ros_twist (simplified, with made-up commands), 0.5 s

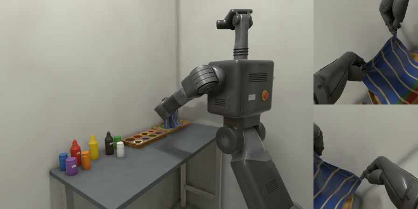R 709 -200 218, 48 16 -87, 82 28 50, 0, tips 12 55 120, 21 43 123, 1 52 127, -13 47 122, -28 49 110. L 652 -38 177, 49 -2 -87, -87 3 -49, 0, tips 15 -54 119, 21 -58 126, 3 -52 124, -13 -49 122, -27 -51 109. Base. Camera -572 827 448, 84 -53 -16, -54 -84 -3

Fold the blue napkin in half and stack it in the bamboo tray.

right_twist: {linear: {x: 0.030, y: 0.017, z: -0.038}, angular: {x: 0.00, y: 0.00, z: 0.00}}
right_gripper: {position: 0.000}
right_thumb: {thumb_x: 0.000, thumb_y: 0.000, thumb_z: 0.000}
right_index: {index_x: 0.000, index_y: 0.000, index_z: 0.000}
right_middle: {middle_x: 0.000, middle_y: 0.000, middle_z: 0.000}
right_ring: {ring_x: 0.000, ring_y: 0.000, ring_z: 0.000}
right_little: {little_x: 0.000, little_y: 0.000, little_z: 0.000}
left_twist: {linear: {x: 0.029, y: 0.016, z: -0.035}, angular: {x: 0.00, y: 0.00, z: 0.00}}
left_gripper: {position: 0.000}
left_thumb: {thumb_x: 0.000, thumb_y: 0.000, thumb_z: 0.000}
left_index: {index_x: 0.000, index_y: 0.000, index_z: 0.000}
left_middle: {middle_x: 0.000, middle_y: 0.000, middle_z: 0.000}
left_ring: {ring_x: 0.000, ring_y: 0.000, ring_z: 0.000}
left_little: {little_x: 0.000, little_y: 0.000, little_z: 0.000}
cmd_vel: {linear: {x: 0.000, y: 0.000}, angular: {z: 0.000}}
